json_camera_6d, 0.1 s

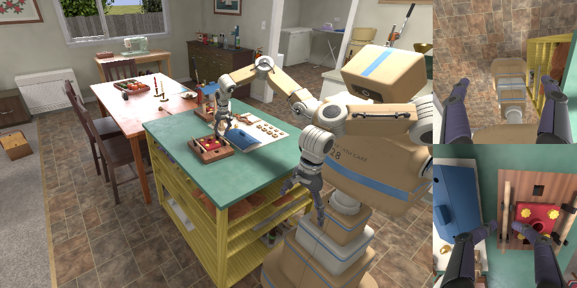R 35 -61 1349, 1 84 54, -86 28 -43, 23, tips 0 -20 146, 0 20 146. L 259 191 725, 2 85 53, -53 -44 72, 126, tips 0 75 146, 0 -74 147. Base. Camera 768, -2 -85 -53
{"right": {"position": [0.035, -0.061, 1.349], "rotation": [0.516, 0.462, -0.721, -0.856, 0.284, -0.431], "gripper": 0.023, "thumb": [0.000, -0.020, 0.146], "index": [0.000, 0.020, 0.146]}, "left": {"position": [0.259, 0.191, 0.725], "rotation": [-0.848, 0.295, -0.441, -0.530, -0.442, 0.723], "gripper": 0.126, "thumb": [0.000, 0.075, 0.146], "index": [0.000, -0.074, 0.147]}, "base": [0.000, 0.000, 0.000]}

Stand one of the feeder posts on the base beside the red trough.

{"right": {"position": [0.033, -0.087, 1.364], "rotation": [0.509, 0.501, -0.700, -0.861, 0.280, -0.425], "gripper": 0.039, "thumb": [0.000, -0.028, 0.146], "index": [0.000, 0.027, 0.146]}, "left": {"position": [0.259, 0.191, 0.725], "rotation": [-0.848, 0.294, -0.442, -0.530, -0.442, 0.723], "gripper": 0.126, "thumb": [0.000, 0.075, 0.146], "index": [0.000, -0.074, 0.147]}, "base": [0.000, 0.000, 0.000]}
